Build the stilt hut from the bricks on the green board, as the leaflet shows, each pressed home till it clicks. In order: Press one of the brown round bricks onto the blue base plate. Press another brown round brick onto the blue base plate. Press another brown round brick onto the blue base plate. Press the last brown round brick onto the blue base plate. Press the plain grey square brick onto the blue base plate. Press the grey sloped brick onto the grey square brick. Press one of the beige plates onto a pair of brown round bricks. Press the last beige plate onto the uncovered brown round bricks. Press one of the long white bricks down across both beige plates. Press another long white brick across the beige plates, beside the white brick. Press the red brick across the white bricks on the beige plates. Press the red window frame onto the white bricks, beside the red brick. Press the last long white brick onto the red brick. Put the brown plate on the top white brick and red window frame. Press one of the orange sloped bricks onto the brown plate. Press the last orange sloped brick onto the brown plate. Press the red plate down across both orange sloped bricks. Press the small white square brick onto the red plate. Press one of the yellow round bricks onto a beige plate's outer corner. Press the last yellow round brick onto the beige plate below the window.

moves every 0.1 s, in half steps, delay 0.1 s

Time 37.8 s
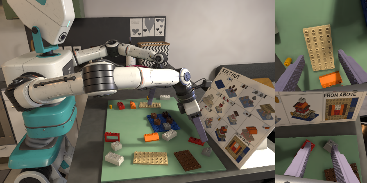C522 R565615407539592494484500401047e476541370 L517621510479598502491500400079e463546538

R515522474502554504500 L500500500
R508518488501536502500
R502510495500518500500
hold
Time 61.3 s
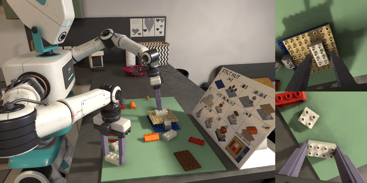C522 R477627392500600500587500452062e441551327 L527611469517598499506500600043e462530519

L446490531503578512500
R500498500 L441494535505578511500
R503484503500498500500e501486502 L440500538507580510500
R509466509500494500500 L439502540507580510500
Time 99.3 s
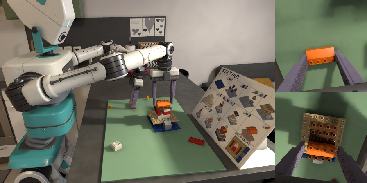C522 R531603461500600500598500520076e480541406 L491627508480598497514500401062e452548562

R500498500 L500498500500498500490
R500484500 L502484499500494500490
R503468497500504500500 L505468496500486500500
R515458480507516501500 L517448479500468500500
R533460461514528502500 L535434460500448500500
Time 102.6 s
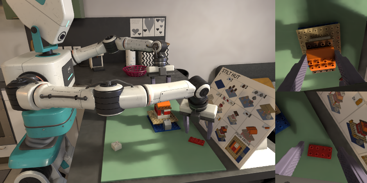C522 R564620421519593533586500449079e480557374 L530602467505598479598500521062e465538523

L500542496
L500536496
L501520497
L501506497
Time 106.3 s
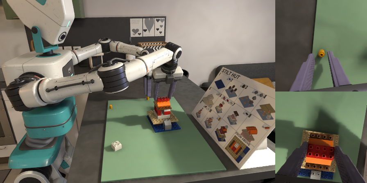C522 R530598466493593536598500520062e482545389 L515621533501600500536500407032e448545566

R497502499
R497502499500498500500
R497504499 L500500500
R498506501
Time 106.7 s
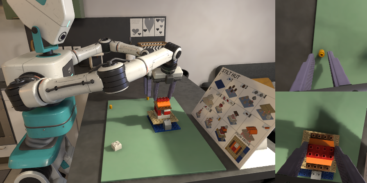C522 R530598466493593537598500520062e482546389 L515621533501600501536500407032e448545565

R498514501
R499524503
R498532505
R498536505
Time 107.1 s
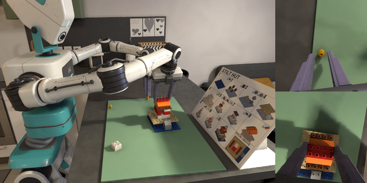C522 R530598466493593537598499520062e482546389 L515621533501600501536500407032e448545565

R498532505
R498530505
R499516503
R498504501
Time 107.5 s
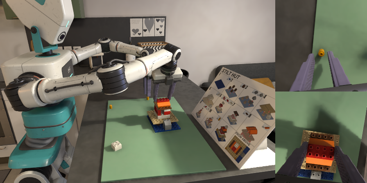C522 R530599466493593537598499520062e482546389 L515621533501600501536500407032e448545565

R498500501
hold
R498500501
hold
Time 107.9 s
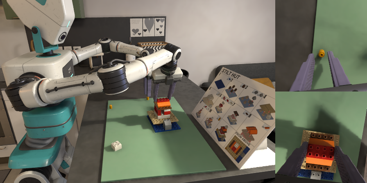C522 R530599466493593537598499520062e482546388 L515621533501600501536500407032e448545565

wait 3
R497500499
hold
R497500499
hold
hold
R497500499499500503513
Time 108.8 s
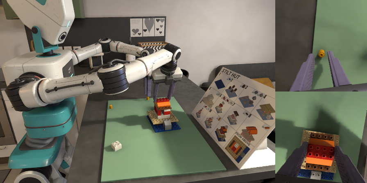C522 R530599466493593537598499520062e482546388 L515621533501600501536500407032e448545565

Re500494504
hold
hold
R500492500500500500500
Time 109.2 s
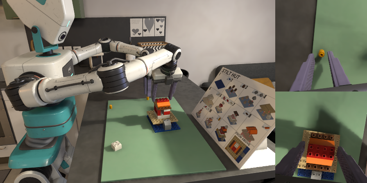C522 R529599466492593537598500520075e482545388 L515621533501600501536500407032e448545565

R500474500
R485466485497494499500
R458470455495488498500 L500500500
R436486430493484499472
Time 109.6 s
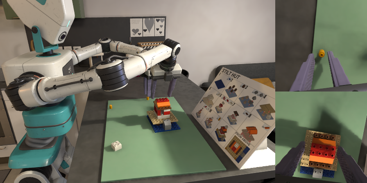C522 R527594464492593535597500523075e481543388 L515621533501600501536500407032e448545565

R422506414493482499500
R416524410493482499500
R414534409493482499500e461508399
R414538409494482501500e456508406
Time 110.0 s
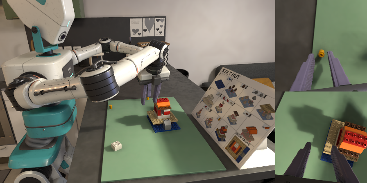C522 R510596446490595529594499535047e476542367 L515621533501600501536500407032e448545565

R416542410494484501500e451516410
R418546414493484499500 Le501492497
R419550416493484499500
R422554419493484499500
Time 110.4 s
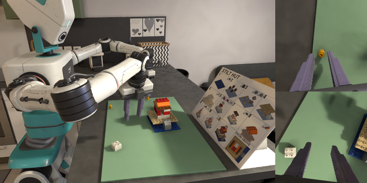C522 R492605428489597524589499547047e465545348 L515621533500600501536500407032e448544565

R428560423493484499500
R444558439493486499500
R466548463496488500500
R483534481496492502500
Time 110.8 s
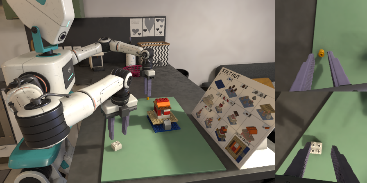C522 R478617413489598518583499556047e453552334 L515621533501600501536500407032e448544565

R493516494498496501500
hold
hold
hold
hold
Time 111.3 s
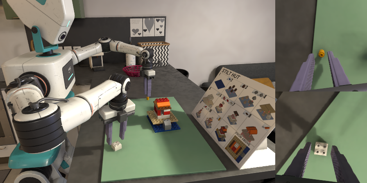C522 R476620412488598517581500558047e451554333 L515621533501600501536500407032e448544565

hold
R502500499
hold
R502500499
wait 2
R500514500
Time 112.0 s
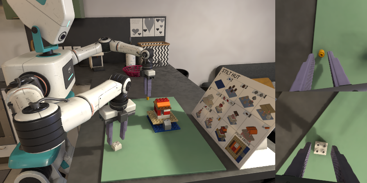C522 R477620412488598517581500558047e451554333 L515621533501600501536500407032e448544565

R500526500
R498530501
R498528501500502500460
R500516500500502500460
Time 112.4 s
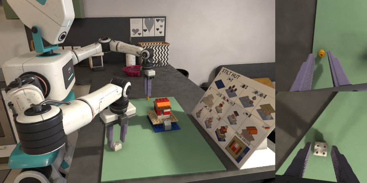C522 R477624412488598517581500558047e451555333 L515621533501600501536500407032e448544565

R500504500499500498460
R500500500499500498460
R500500500500500500500
hold
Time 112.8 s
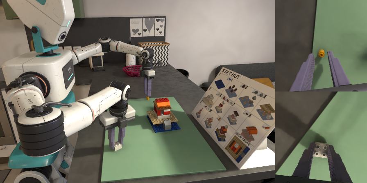C522 R477626412489598517582500557030e451556333 L515621533501600501536500407032e448544565

R500498500
R503486501500506500500
R507470506500514500500
R523454522500534500500
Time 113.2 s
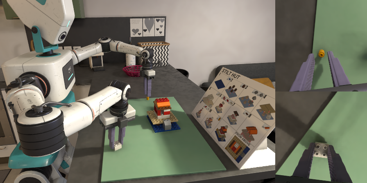C522 R477625412489598517583500556030e451556333 L515621533501600501536500407032e448544565

R543442542500554500500e527466527
R562436560500566500500
R574436572500570500500
R578438577500570500500
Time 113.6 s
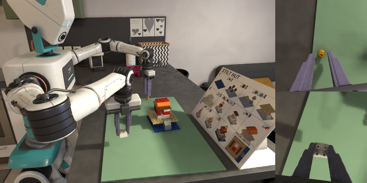C522 R486613420495598520597500523030e457549338 L515621533501600501536500407032e448544565

R581442578500570500500
R582446580501572497500
R584450581501572497500e538452590
R586454580501572497500
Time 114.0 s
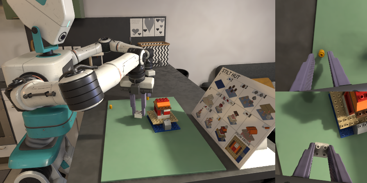C522 R503601437505598519596501471030e469540355 L515621533501600501536501407032e448544565

R586458580501572497500
R585466578501574497500
R582474575499574498500
R571490565499572498500
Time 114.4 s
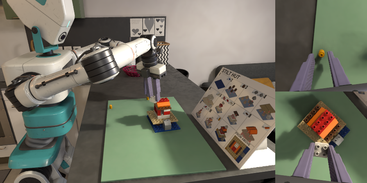C522 R522591454514598514566501425030e476532379 L515621533501600501536501407032e448544565

R555506550500566496500
R535522528500546496500
R517530510501526497500
R507526501500512500500
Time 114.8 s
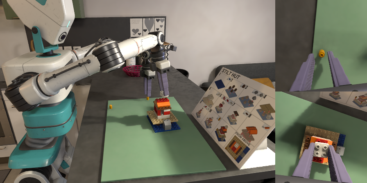C522 R534592465520598505526500403030e478532400 L515621533501600501536500407032e448544565

R502514499500504500500
R500506500
hold
hold
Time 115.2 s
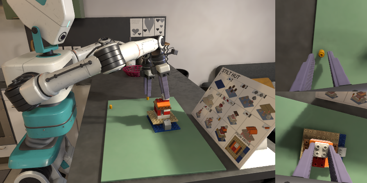C522 R534595465521598504520500402030e478533400 L515621533501600501536500407032e448544565

R500502500
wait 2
R497504499
hold
R498508501
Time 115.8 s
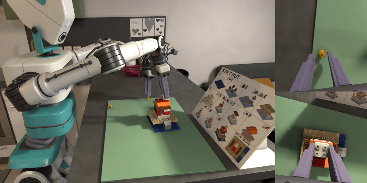C522 R534595465521598505520500402030e478533400 L515621533501600501536500407032e448544565

R500512500
R500518500
R500522500
R500522500
